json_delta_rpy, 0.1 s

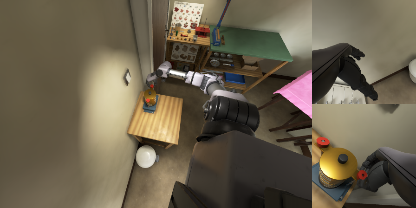R 433 -551 201, -1 2 -100, 93 36 0, 23, tips 15 25 124, 22 64 125, 5 63 124, -12 43 56, -28 41 51. L 170 294 165, 0 0 -100, -97 -25 0, 96, tips 15 12 123, 26 -105 124, 5 -106 125, -16 -106 122, -40 -102 103. Base. Head -67 63. Camera 184 -58 944, 17 -41 -89, -92 -39 0

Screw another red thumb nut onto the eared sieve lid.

{"right": {"position": {"x": 1.5, "y": 0.7, "z": 1.0}, "grip": 0.23}}
